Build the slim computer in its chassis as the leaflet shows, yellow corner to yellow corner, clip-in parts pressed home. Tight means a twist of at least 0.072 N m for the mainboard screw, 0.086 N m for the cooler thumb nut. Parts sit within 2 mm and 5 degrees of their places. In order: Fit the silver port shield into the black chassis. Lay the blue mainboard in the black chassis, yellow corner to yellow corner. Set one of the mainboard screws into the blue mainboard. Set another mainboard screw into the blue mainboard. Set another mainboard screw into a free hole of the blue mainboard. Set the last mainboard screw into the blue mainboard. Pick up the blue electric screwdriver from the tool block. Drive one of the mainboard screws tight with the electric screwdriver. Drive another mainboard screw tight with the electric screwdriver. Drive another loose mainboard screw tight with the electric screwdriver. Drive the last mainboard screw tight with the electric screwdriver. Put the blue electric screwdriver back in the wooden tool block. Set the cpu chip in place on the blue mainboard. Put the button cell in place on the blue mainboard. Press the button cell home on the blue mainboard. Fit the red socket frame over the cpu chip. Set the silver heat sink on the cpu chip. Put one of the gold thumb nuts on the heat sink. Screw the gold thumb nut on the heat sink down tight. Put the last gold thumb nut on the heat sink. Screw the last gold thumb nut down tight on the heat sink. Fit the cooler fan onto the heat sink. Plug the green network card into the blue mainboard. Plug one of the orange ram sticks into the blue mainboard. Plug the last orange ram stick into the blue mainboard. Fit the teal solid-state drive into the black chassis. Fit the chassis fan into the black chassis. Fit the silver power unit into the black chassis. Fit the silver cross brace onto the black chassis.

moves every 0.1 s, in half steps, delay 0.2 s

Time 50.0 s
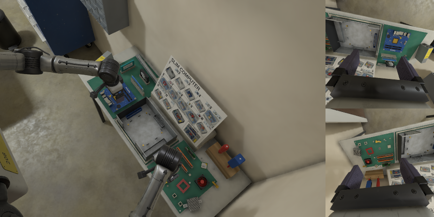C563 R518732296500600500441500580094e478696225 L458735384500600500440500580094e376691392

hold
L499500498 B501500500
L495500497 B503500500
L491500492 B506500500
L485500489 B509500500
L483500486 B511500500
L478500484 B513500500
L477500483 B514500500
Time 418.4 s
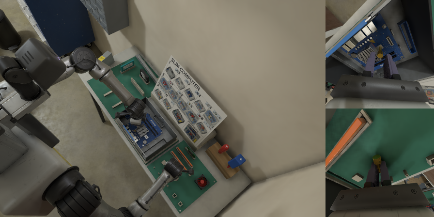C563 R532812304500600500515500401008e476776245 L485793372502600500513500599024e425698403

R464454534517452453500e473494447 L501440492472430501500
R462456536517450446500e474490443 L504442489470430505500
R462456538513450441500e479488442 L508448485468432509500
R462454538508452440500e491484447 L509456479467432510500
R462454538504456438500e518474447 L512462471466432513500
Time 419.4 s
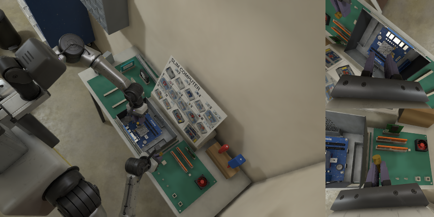C563 R515785321566564539570468436008e473770223 L489768362516589458412532536027e414694413

R468458528491482441500 L528496441461444531500e521524482
R476468521493488456500 L528494441459444533500e517526483
R486484512496496474500 L527496440459446535500
R495494504 L525496441461450537500
R502500499 L523498451467460532500
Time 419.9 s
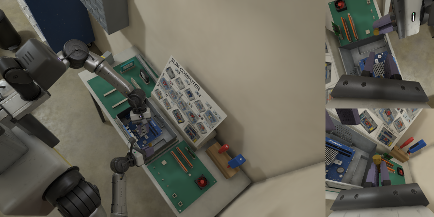C563 R506774329582527551553430452008e471771224 L495766348522576439403509477027e418699409

L518498466474472522500
L508498482486486512500
hold
L500500500
L501502502500500500500
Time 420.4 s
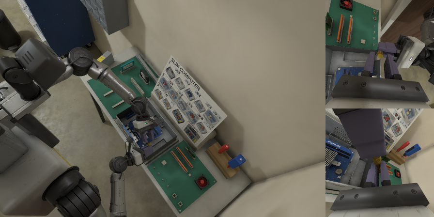C563 R505773329583523551549427453008e470771225 L501765337526564428417477450027e421705405

L500500500
hold
hold
hold
L502508493
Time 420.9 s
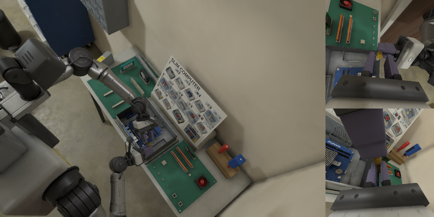C563 R505773329583524551550427453008e470771225 L501765336526564428417476449027e421705405

L507516486500502500500
L507520481
L508516482
L504510489
hold
hold
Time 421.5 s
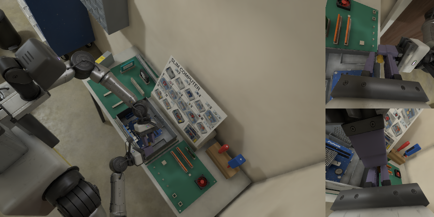C563 R505773329583524551550427453008e470771225 L502768333525564427417476450027e423708402

L500500500500500500473
hold
hold
hold
hold
L501498502
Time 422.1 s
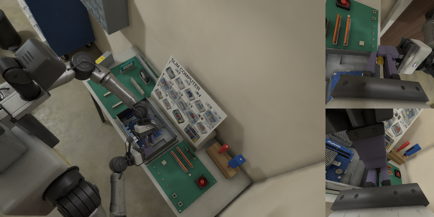C563 R505773329583524551550427453008e470771225 L502769333525564427417476450022e424708402

hold
hold
hold
R499500498500498500516
hold
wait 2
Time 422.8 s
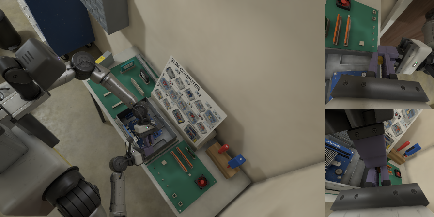C563 R505773329583524550550427453008e470771225 L502769333525564428417476450014e424708402

hold
hold
R492498494503500500500 L497494508
R473492481504502502500 L491480523
R475496471515506514540 L488470535
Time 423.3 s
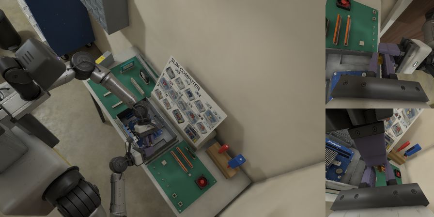C563 R505773329583524551550427453024e470771224 L502769333525564427417476450014e424708402

R502506472530514532540 L485468537
R530514474544518544540 L491476526
R544518478550522549540e480494483 L498488513
R548520476552524550540e478496487
R548522476552526550536
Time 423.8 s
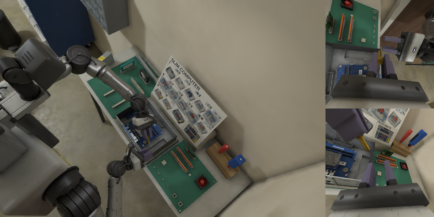C563 R503773323582529549556444440024e465770219 L499763340525564428417476450014e419703407

R548520479549528550500
R548520479549532550500
R548520479548532549500
R547522478546534547500
R550520478545536548500e480512520
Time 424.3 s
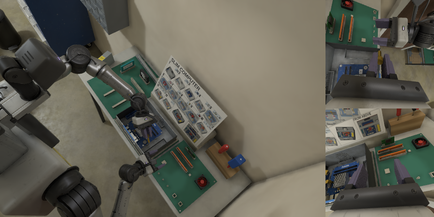C563 R517779317576544547548511413072e461770217 L499762340525564427417476450014e419703407

R548520479544538547500
R548520479544540547500
R547520478542542545500
R548520476539544545500
R548520479539546545500e490522549
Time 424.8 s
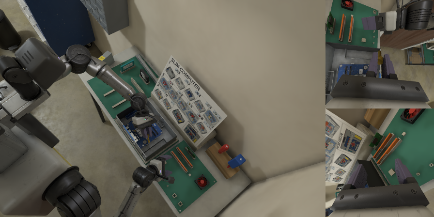C563 R530785312569557544503559419072e457772222 L499762340525564427417476450014e419703407

R548520479538546544500e492522558
R545520479537548542500
R547520478537550542500
R547520478534552542500
R550520478531554542500
